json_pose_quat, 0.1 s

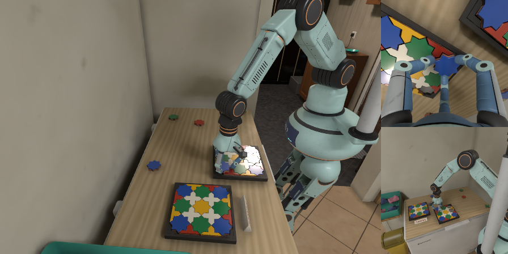R 440 305 52, 0 -1 -100, 100 -1 0, 46, tips 0 -31 146, 27 16 146, -27 15 147. Base. Camera 517 914 591, 7 -85 -52, -100 -8 -1
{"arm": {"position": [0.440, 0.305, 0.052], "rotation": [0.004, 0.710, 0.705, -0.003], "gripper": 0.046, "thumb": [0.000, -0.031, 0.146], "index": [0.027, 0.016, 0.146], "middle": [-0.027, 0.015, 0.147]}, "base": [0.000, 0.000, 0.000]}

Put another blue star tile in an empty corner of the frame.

{"arm": {"gripper": 0.043, "thumb": [0.000, -0.030, 0.146], "index": [0.026, 0.016, 0.146], "middle": [-0.027, 0.015, 0.148]}}
